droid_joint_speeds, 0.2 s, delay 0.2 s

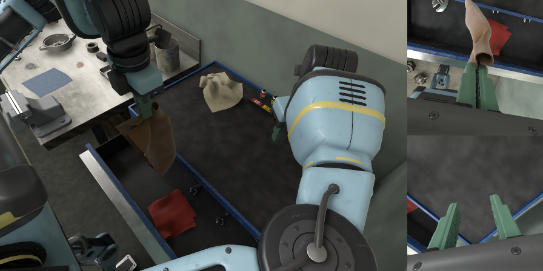R joints 120 36 -100 69 106 -89 -24, 583 -262 323, 5 9 -99, 84 -55 -1, 40. L joints 128 7 -83 96 115 -97 91, 344 -37 404, 1 1 -100, -1 -100 -1, 2. Torso joints 496. Base. Camera 188 -381 761, 44 45 -78, 73 -69 1

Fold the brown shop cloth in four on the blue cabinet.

[0.00, 0.00, 0.00, 0.00, 0.00, 0.00, 0.00, 0.64, -0.01, -0.02, 0.00, 0.08, 0.00, 0.04, 0.09, 1.00, 0.000, 0.000, 0.000, 0.00]
